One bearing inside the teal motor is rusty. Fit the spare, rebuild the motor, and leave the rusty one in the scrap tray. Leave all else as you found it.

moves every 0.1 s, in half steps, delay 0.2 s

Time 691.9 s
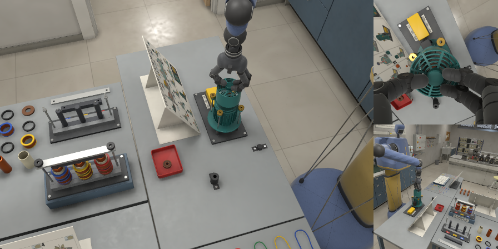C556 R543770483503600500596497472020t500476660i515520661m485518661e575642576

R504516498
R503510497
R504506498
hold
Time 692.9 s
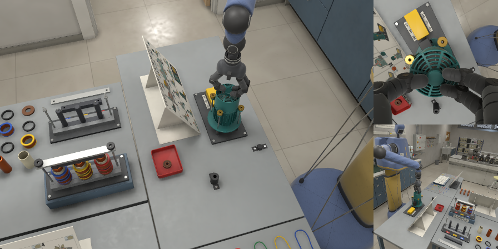C556 R543776483502600499596498472021t500476659i515520661m485518661e574645576

Rt500492501i500508500m500510500
Rt500494499i500508499m500509499
Rt500497499i500505499
Rt500500499
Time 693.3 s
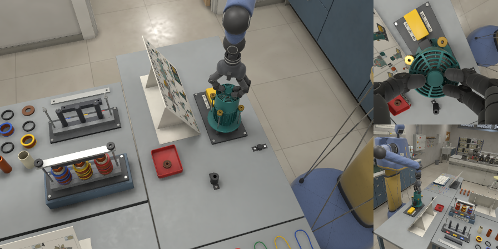C556 R543776483502600499596498472036t500469660i515527661m485527661e574645576

hold
Rt500501500
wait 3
R504476498t500494503i500508505m500508505
R504456498t500490508i500511509m500511509
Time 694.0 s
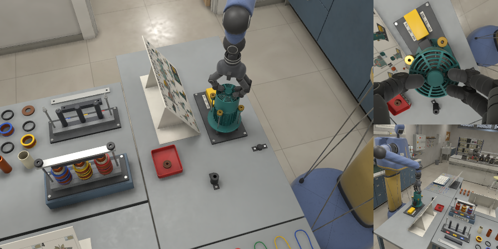C556 R543776483502600499596498472038t500469659i515529660m485530660e574645576

R508440499t500490508
R516436502t500494506
R528432506e524470523
R542434507
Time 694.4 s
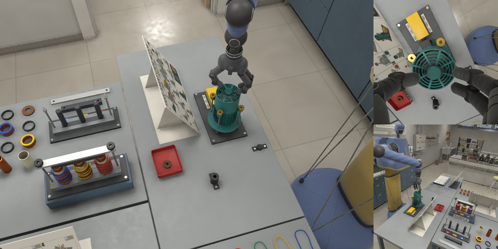C556 R544766483502600499596498472059t500459667i515540669m485540669e577641578

R549436510
R554442510
R545452510
R533466506
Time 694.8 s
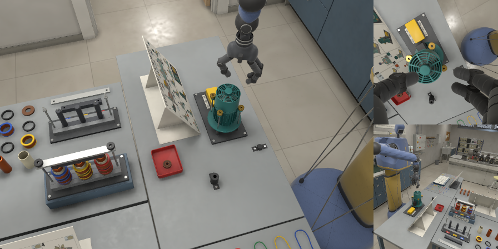C556 R554753486501600499596498472060t500458668i515540669m485541669e583636584

R518482501
hold
hold
hold
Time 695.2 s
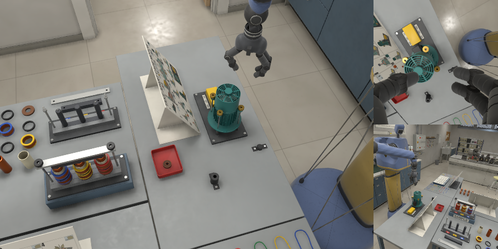C556 R558749487502600499596498472060t500458668i515540669m485541669e585634586

R504496498
hold
hold
hold
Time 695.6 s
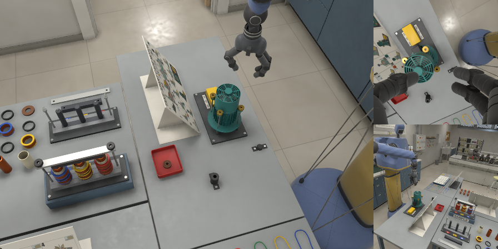C556 R558749487502600499596498472060t500458668i515540669m485541669e585634586

hold
hold
hold
hold
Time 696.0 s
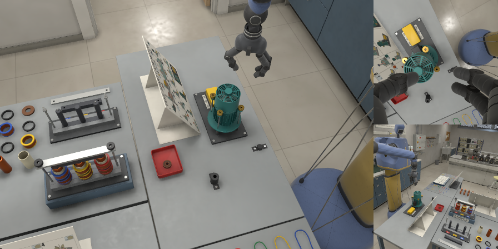C556 R558749487502600499596498472060t500458668i515540669m485541669e585634586

hold
hold
hold
hold
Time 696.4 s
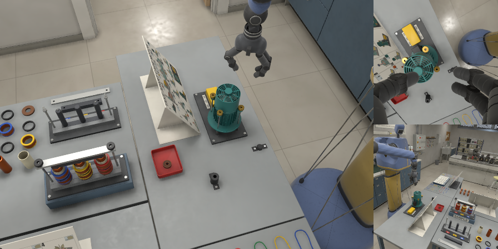C556 R558749487502600499596498472060t500458668i515540669m485541669e585634586

done
